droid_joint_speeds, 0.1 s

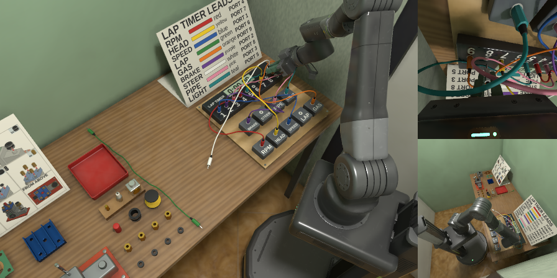R joints 56 48 85 63 38 -104, 453 -416 90, 67 -1 -74, 1 100 0, 11. Torso joints 497. Base. Camera 235 557 1042, 24 -50 -83, -89 -45 1

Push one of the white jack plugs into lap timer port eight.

[0.00, 0.00, 0.00, 0.00, 0.00, 0.00, 1.00, 0.000, 0.000, 0.000, 0.00]
